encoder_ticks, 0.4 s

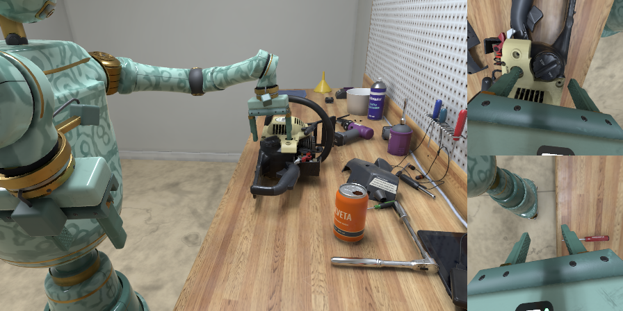R joints 106 77 -87 123 -99 106 -87, 351 -287 232, -5 34 -94, 98 18 1, 61. L joints 71 51 -57 92 116 -123 -21, 522 326 137, 9 -2 -100, -99 14 -10, 94. Torso joints 383. Camera 606 -553 475, -21 89 -41, 98 20 -6
3249,2928,1059,3443,924,3259,1060,61,2856,2623,1403,3091,3363,644,1811,94,383

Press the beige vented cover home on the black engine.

3250,2926,1059,3442,924,3260,1061,61,2857,2620,1399,3080,3373,638,1809,66,383
